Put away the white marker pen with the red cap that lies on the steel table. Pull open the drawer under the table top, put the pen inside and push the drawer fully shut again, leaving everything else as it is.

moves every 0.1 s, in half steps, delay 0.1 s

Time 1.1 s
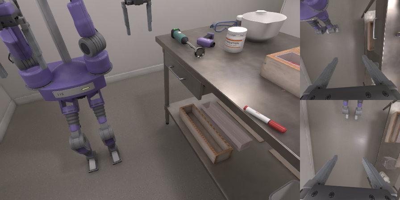C539 R417552344500600500595500533080e362531416 L484562434500600500595500533080e399506492

hold
R509508511502500498500 L508504495498500500500
R524520528504498494495 L519508485496498498496
R543534547509496493500 L534514472492498495500
R558544562513496489497 L549520463490498495500
R567550571513496487500 L559524456488496495500
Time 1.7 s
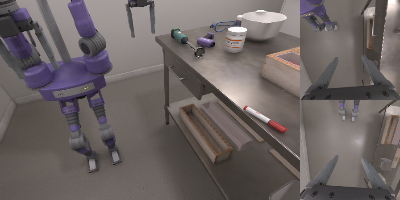C539 R424557352504600505594494534072e359525422 L489564430502600496594499533076e401506491

R567552573513496487496 L562524452488496495496
R567552575515496487500 L562524450486496493500
R567552575515496487497 L562524450486496493497
R567550575515496487500 L562524450486496493500
R567550573515494487497 L564524452486496493500
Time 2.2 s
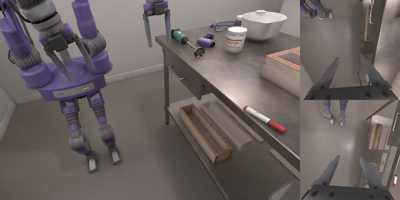C539 R442572372516597517591479536065e356519431 L506570417507599485593499537069e413506483

R567552573515494487500 L562526452486496493500
R567552573515496487497 L562524450486496493495
R565550573513496485500 L562524450486496493500
R565550573513496485497 L564524452486496493500
R567550575515496487500 L564524452486496493500
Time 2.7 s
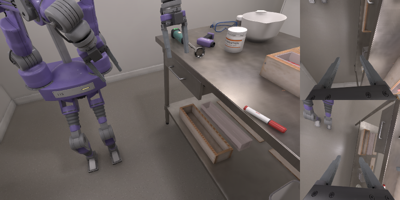C539 R460585391527591530585463536056e359518433 L523577404514595474591498541064e425509476

R567550573515496487496 L564524452486496493495
R567550573515496487500 L564524450486496493500
R565550573515494487497 L562524452486496493500
R565550573513494487500 L562524452486496493500
R567550573513496487497 L562524452486496493495
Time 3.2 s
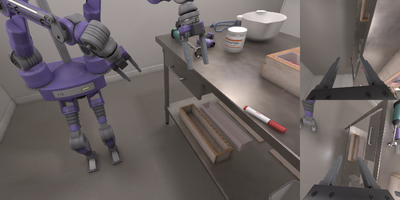C539 R478599411535583544579449534049e366522433 L540584390520591463590498544059e437514468

R567550573515496487500 L562524452486496493500
R565550573515496487497 L562522450486496493500
R565550573513496485500 L564522450486496493500
R565548573513496485496 L564524452486496495495
R565548573515496487500 L563524454486496495500
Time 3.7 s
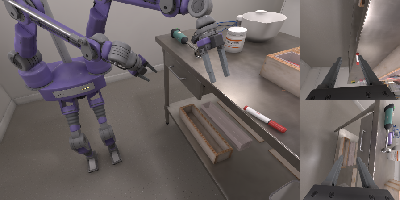C539 R496613431543572555570435530039e378530434 L557590377527584453588498548049e450523461

R565550573515494487497 L562522452486496493500
R565550573513494487500 L562522452486496493500
R565548573513496487497 L562524452486496493496
R563548571513496487500 L559522456488496493500
R559546566513496487500 L551518461490496493500
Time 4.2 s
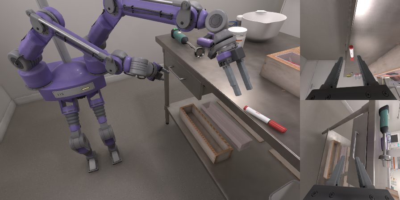C539 R513626451548558565560424523033e393545436 L573596365533576445586500551045e463537454

R548536556511498491500 L538514471490498495500
R532524536506498494500 L523508480
R517514521504498496500 L513504489496500498500
R509506509 L506502494
R504502502
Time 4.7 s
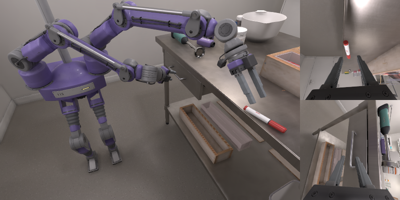C539 R523634462550550571555418519033e401558439 L581599358536572441585500552045e470548451

hold
hold
R509508513 L496516494
R518516525 L493534489
R526520534 L495542486
R526522536 L499540486500502500500
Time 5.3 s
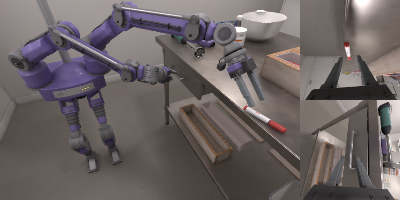C539 R525635465550550571555418519033e403561440 L581603357536572441585500552045e470549450

R522518530 L501534488
R516514523 L503526490
R509508513500500498500 L502516494
hold
hold
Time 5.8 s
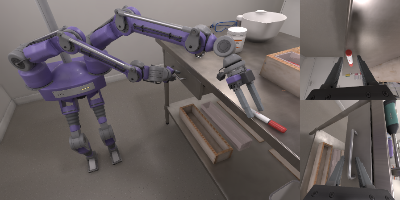C539 R530640472550550571554418519033e406567444 L581611354536572440586500551045e472553448

R498500500500500500467 L500500502500500500460
R500500500 L500500500500500500460
L500500500500500500460
L500500500500500500461
hold
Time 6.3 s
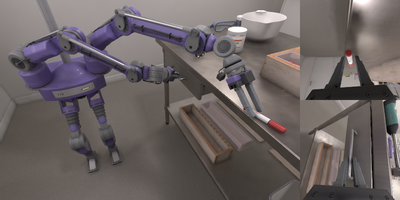C539 R530639472551550571554418519012e406567444 L581611354536572440586500551025e472553448

hold
hold
hold
R476500492 L495478510
R453500485 L488458523
R430500475 L477458548500502500500
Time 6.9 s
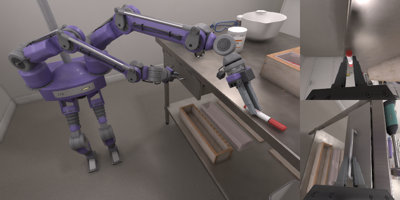C539 R528639471551549571554418519011e406566443 L581608356536572440586500551016e471552449

R418500472 L467470570500506500500
R414500470 L466486588500508500500
R414500470 L463498596500510500500
R414500470 L463502600502510500500
R414500470 L461502599502510502500
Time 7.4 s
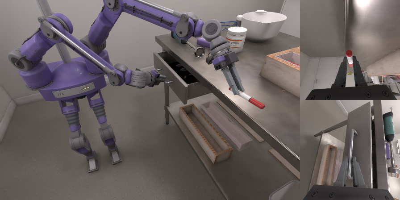C539 R508639464552549570553417519011e398552438 L572603377532571438589500546016e463533459

R416500470 L461502599502512502500
R420500470 L461502599500512500500
R434500475 L463502600500510500500
R451500483 L463504600500510502500
R471500490 L463504600502510502500
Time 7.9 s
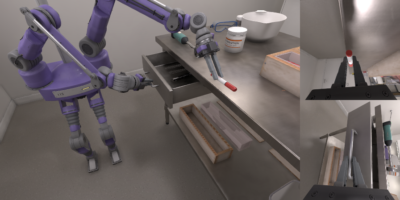C539 R490639458552549570553417519011e390542434 L562604404526571435593500537016e454522470

L461504599502510500500
L455502597500510500500
L449502595500510500500
L438502588502512500500
L428502579502512500500
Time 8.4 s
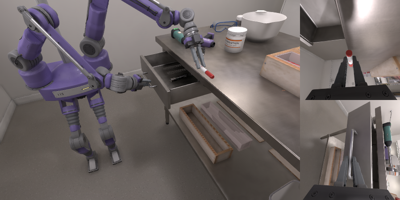C539 R488639457552549570553417519011e389541433 L550605431520571433596500529016e447516478

L419500568500510502500
L412500560500510502500
L408502550502510500500
L411500538502510500500
L432500525500508500500
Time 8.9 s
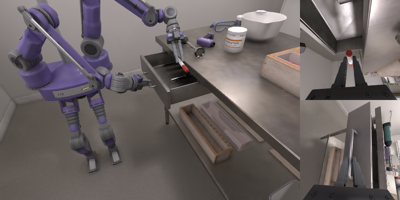C539 R488639457551549570553418519011e389541433 L527605447514572432598500519016e434510482

L457500515500506502500
L479500507
L490500501
hold
hold
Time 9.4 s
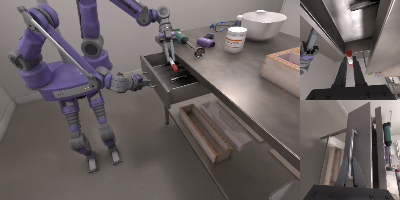C539 R488639457551549570553418519011e389541433 L519605450511572431599500516016e427508483

hold
L500520500
L498544500
L498568498
L498586498
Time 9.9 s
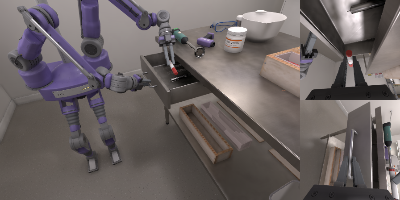C539 R488639457551549570553418519011e389541433 L519612450511572431599500516016e431509483

L498594496
L496594496
L496590498
L498580500
L498560500
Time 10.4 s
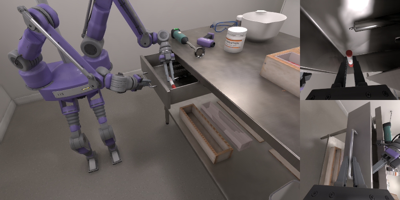C539 R488639457551549570553418519011e389541433 L518637450511572431599500516016e452517483

L498542498
L498532500
L498524500500500500517
L498514500
hold
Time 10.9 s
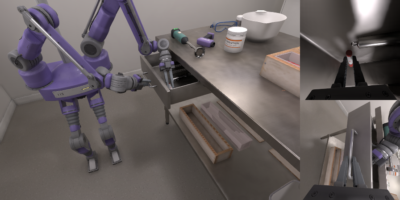C539 R488639457551549570553418519011e389541433 L518647449511572431599500516016e463525483

hold
hold
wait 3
L500478500
L500454500
L500432500
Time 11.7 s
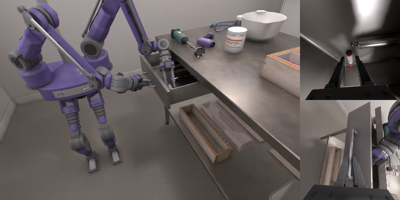C539 R488639457551549570554418519011e389541433 L518645449511572431599500516033e462524483

L500418500
L498408500
R498500498 L498404498
R520500505 L500404498
R545500515 L500406500500500498523
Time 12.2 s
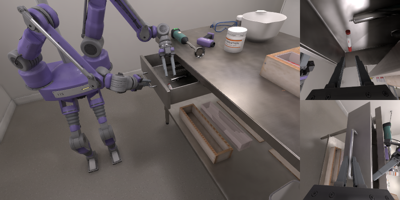C539 R488639457551549570554418519011e389541433 L518623449511572432599501516033e442512483

R576500525 L502412500
R592500531 L504422500498500500538
R598500533 L504442498
R596500533 L504462498
R598500533 L504482500
